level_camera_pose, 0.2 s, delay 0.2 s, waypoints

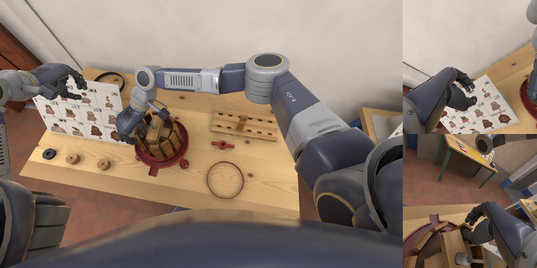R -226 574 251, -3 100 -7, -79 -7 -61, 16, tips 15 32 124, 23 63 125, 6 63 125, -10 40 60, -21 39 55. L -376 436 348, 2 98 17, -11 18 -98, 18, tips 15 -30 125, 24 -63 126, 6 -63 126, -10 -41 66, -22 -39 60. Base. Head -5 65. Camera 794, 0 91 42, 100 0 0
R443644313497600493421493439016t500500500i500500500m500500500r500500500l500500500 L406609337502598517489518402018t500500500i500500500m500500500r500500500l500500500 B500500500 E500500

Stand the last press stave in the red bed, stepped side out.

R466624320498600494432494427020t500498500i500501500m500501500r500500505l500500504 L406609337502599517487517402018l501500499
